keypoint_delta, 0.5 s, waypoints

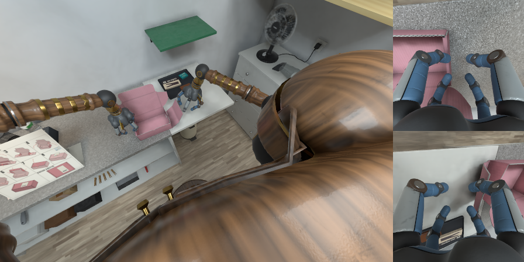R -72 754 608, -37 92 -12, -89 -32 32, 70, tips 0 -45 179, 45 0 179, 0 45 179, -45 0 179. L -447 752 427, -9 100 2, -32 -1 -95, 56, tips 0 37 179, 38 0 179, 0 -38 179, -37 0 178. Base. Camera 848, 0 88 47, 100 0 0

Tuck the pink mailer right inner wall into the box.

R430475466511500509517511507t500500500i500500500m500500500r500500500 L502511498494498497497499506t500500500i523498507m500500500 B500500500
